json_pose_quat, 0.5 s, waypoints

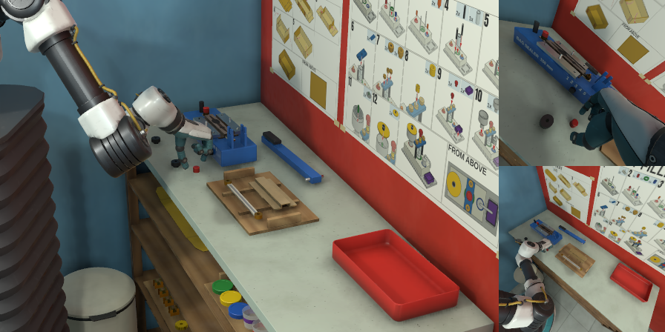R 325 -443 34, 12 -4 -99, 65 -75 11, 24, tips 15 18 125, 15 70 125, 6 44 74, -10 40 66, -21 39 60. Base. Camera -1475 -768 859, 90 9 -42, 10 -99 0
{"arm": {"position": [0.325, -0.443, 0.034], "rotation": [0.039, 0.934, 0.352, 0.048], "gripper": 0.024, "thumb": [0.015, 0.018, 0.125], "index": [0.015, 0.070, 0.125], "middle": [0.006, 0.044, 0.074], "ring": [-0.010, 0.040, 0.066], "little": [-0.021, 0.039, 0.060]}, "base": [0.000, 0.000, 0.000]}

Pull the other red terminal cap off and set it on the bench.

{"arm": {"position": [0.324, -0.442, 0.052], "gripper": 0.018, "thumb": [0.015, 0.024, 0.124]}}
